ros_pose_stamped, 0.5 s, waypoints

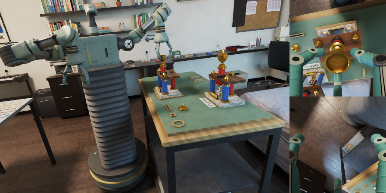R 354 -147 233, 0 0 -100, 0 100 0, 142, tips 0 -82 147, 71 41 147, -71 41 147. L 298 385 282, 0 0 -100, -99 -15 0, 61, tips 0 38 147, 33 -20 146, -33 -19 147. Base. Camera 1349 -89 463, -89 27 -37, 33 94 -10
right_pose: {position: {x: 0.3544, y: -0.1468, z: 0.2334}, orientation: {x: -0.001, y: -1.000, z: 0.000, w: 0.001}}
right_gripper: {position: 0.1421}
right_thumb: {thumb_x: 0.0000, thumb_y: -0.0818, thumb_z: 0.1467}
right_index: {index_x: 0.0707, index_y: 0.0408, index_z: 0.1467}
right_middle: {middle_x: -0.0707, middle_y: 0.0408, middle_z: 0.1467}
left_pose: {position: {x: 0.2981, y: 0.3855, z: 0.2816}, orientation: {x: -0.757, y: 0.654, z: 0.003, w: 0.001}}
left_gripper: {position: 0.0609}
left_thumb: {thumb_x: 0.0000, thumb_y: 0.0383, thumb_z: 0.1466}
left_index: {index_x: 0.0333, index_y: -0.0195, index_z: 0.1463}
left_middle: {middle_x: -0.0332, middle_y: -0.0193, middle_z: 0.1466}
base: {forward: 0.0000, left: 0.0000, turn_left: 0.000}

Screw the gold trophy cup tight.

right_pose: {position: {x: 0.3543, y: -0.1469, z: 0.2334}, orientation: {x: -0.001, y: -1.000, z: -0.001, w: 0.002}}
left_pose: {position: {x: 0.2982, y: 0.3846, z: 0.2824}, orientation: {x: -0.974, y: 0.226, z: 0.000, w: 0.000}}
left_gripper: {position: 0.0616}
left_thumb: {thumb_x: 0.0000, thumb_y: 0.0384, thumb_z: 0.1465}
left_index: {index_x: 0.0339, index_y: -0.0202, index_z: 0.1463}
left_middle: {middle_x: -0.0333, middle_y: -0.0195, middle_z: 0.1466}
base: {forward: 0.0002, left: 0.0000, turn_left: 0.000}
